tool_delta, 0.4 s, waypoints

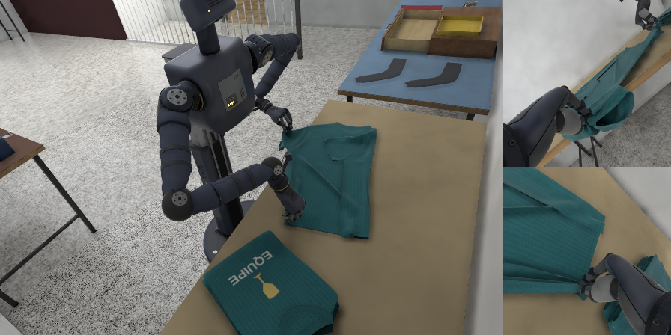R 9 888 740, -26 95 15, 83 30 -48, 0, tips 16 38 126, 22 52 126, 8 51 126, -12 47 122, -28 49 109. L 38 905 1272, 39 85 -36, -61 53 58, 0, tips 6 -51 119, 21 -46 124, 4 -60 131, -11 -42 119, -28 -49 109. Base. Camera 942, -10 66 75, 99 15 0

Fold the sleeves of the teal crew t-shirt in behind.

R501501499502500500500t506548471i496473486m497487493r500500500l500500500 L500475486489501501501t514470480i497522487m502526486r500501499l500499500 B500500501
